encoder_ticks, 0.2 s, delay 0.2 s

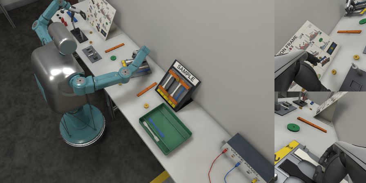R joints 92 17 -77 47 107 -72 -42, 630 -82 17, -20 3 -98, 34 94 -4, 0, tips 18 35 107, 19 56 108, 6 43 69. L joints -7 78 52 103 94 -88 -13, 428 503 172, 0 0 -100, -94 33 0, 96, tips 15 12 123, 21 -106 124, 4 -106 125. Torso joints 212. Base. Camera -35 -1043 1281, 32 45 -83, 81 -59 0
3096,2239,1177,2580,3267,1230,1570,0,18,35,107,19,56,108,6,43,69,1970,2936,2639,3219,3118,1051,1902,96,15,12,123,21,-106,124,4,-106,125,212,0,0,2048

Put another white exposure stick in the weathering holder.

3091,2244,1177,2590,3264,1234,1574,0,18,34,106,19,57,108,6,43,69,1970,2936,2638,3219,3118,1051,1902,96,15,12,123,21,-106,124,4,-106,125,212,0,0,2048
